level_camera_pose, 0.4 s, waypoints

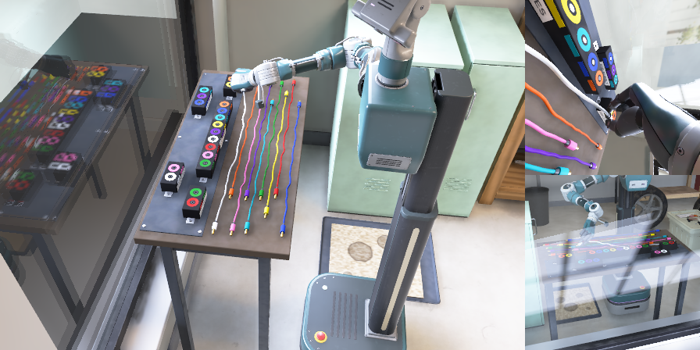R -69 1039 1567, 7 75 66, -99 -3 13, 1, tips 12 35 124, 21 57 126, 6 45 63, -10 42 57, -22 41 51. Base. Camera 1120, 0 69 73, 100 0 0
R483760642507575566401497513001t500500500i500500500m500500500r500500500l500500500 B500500500

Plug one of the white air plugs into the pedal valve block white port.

R479736634501596529401497513000t506520492i498480490m500500501r500502499l501499500
